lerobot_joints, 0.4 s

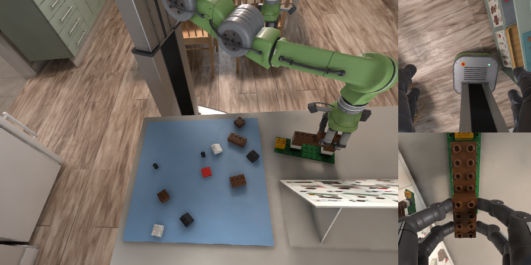R joints 9 53 1 38 144 111 37, 670 -289 960, 1 0 -100, -14 99 -1, 24, tips 19 -20 145, 18 21 145, -18 21 145, -18 -20 145. L joints -15 -47 81 76 125 141 -129, 366 119 988, 0 0 -100, 0 -100 0, 126, tips 18 74 147, 18 -74 147, -18 -74 147, -18 74 147. Torso joints 820. Base. Camera 527 -744 1565, -33 46 -83, 90 42 -13
{"right_j1.pos": 8.9, "right_j2.pos": 53.1, "right_j3.pos": 1.1, "right_j4.pos": 37.7, "right_j5.pos": 143.7, "right_j6.pos": 111.3, "right_j7.pos": 36.8, "right_grip.pos": 19, "right_thumb_x.pos": 18.8, "right_thumb_y.pos": -19.6, "right_thumb_z.pos": 145.0, "right_index_x.pos": 18.4, "right_index_y.pos": 20.8, "right_index_z.pos": 144.8, "right_middle_x.pos": -18.4, "right_middle_y.pos": 20.6, "right_middle_z.pos": 144.9, "right_ring_x.pos": -18.4, "right_ring_y.pos": -19.9, "right_ring_z.pos": 145.1, "left_j1.pos": -15.3, "left_j2.pos": -47.0, "left_j3.pos": 80.6, "left_j4.pos": 75.8, "left_j5.pos": 125.3, "left_j6.pos": 141.1, "left_j7.pos": -129.4, "left_grip.pos": 100, "left_thumb_x.pos": 18.4, "left_thumb_y.pos": 74.0, "left_thumb_z.pos": 146.6, "left_index_x.pos": 18.4, "left_index_y.pos": -74.1, "left_index_z.pos": 146.5, "left_middle_x.pos": -18.4, "left_middle_y.pos": -74.1, "left_middle_z.pos": 146.5, "left_ring_x.pos": -18.4, "left_ring_y.pos": 74.1, "left_ring_z.pos": 146.5, "t1.pos": 819.6, "forward.pos": 0.0, "left.pos": 0.0, "turn_left.pos": 0.0}

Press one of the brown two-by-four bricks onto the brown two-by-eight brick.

{"right_j1.pos": 8.9, "right_j2.pos": 52.1, "right_j3.pos": 1.5, "right_j4.pos": 38.3, "right_j5.pos": 143.3, "right_j6.pos": 112.3, "right_j7.pos": 36.2, "right_grip.pos": 8, "right_thumb_x.pos": 18.6, "right_thumb_y.pos": 10.3, "right_thumb_z.pos": 129.9, "right_index_x.pos": 18.4, "right_index_y.pos": -21.1, "right_index_z.pos": 121.7, "right_middle_x.pos": -18.4, "right_middle_y.pos": -20.7, "right_middle_z.pos": 121.2, "right_ring_x.pos": -18.4, "right_ring_y.pos": 21.0, "right_ring_z.pos": 121.4, "left_j1.pos": -15.3, "left_j2.pos": -47.0, "left_j3.pos": 80.9, "left_j4.pos": 75.6, "left_j5.pos": 125.1, "left_j6.pos": 141.4, "left_j7.pos": -129.6, "left_grip.pos": 100, "left_thumb_x.pos": 18.4, "left_thumb_y.pos": 74.0, "left_thumb_z.pos": 146.6, "left_index_x.pos": 18.4, "left_index_y.pos": -74.1, "left_index_z.pos": 146.5, "left_middle_x.pos": -18.4, "left_middle_y.pos": -74.1, "left_middle_z.pos": 146.5, "left_ring_x.pos": -18.4, "left_ring_y.pos": 74.1, "left_ring_z.pos": 146.5, "t1.pos": 818.6, "forward.pos": 0.1, "left.pos": 0.0, "turn_left.pos": 0.0}
